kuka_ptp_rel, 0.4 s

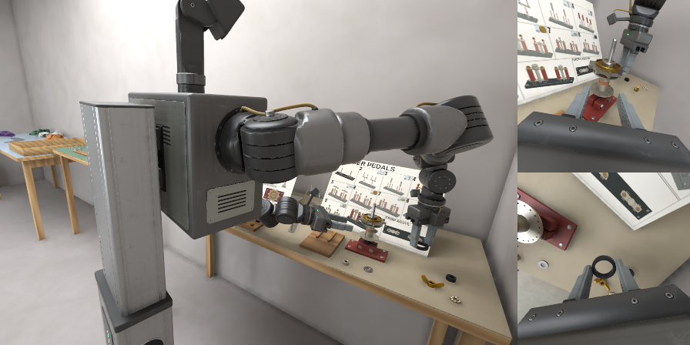R joints 101 32 -127 68 -63 19 -112, 623 -384 88, 1 0 -100, 86 -50 1, 42. L joints 44 4 -94 95 35 -40 -144, 517 -185 101, 72 -67 -17, -68 -73 0, 50. Torso joints 776. Base. Camera -235 -571 488, 64 72 -27, 76 -65 5

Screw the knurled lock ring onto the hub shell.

R: PTP_REL {A1 11.07, A2 -2.89, A3 -0.04, A4 12.57, A5 -3.34, A6 3.44, A7 -18.00}
R: GRIP(31.0)
L: PTP_REL {A1 -0.01, A2 -0.02, A3 -0.01, A4 0.02, A5 0.04, A6 -0.03, A7 -0.05}
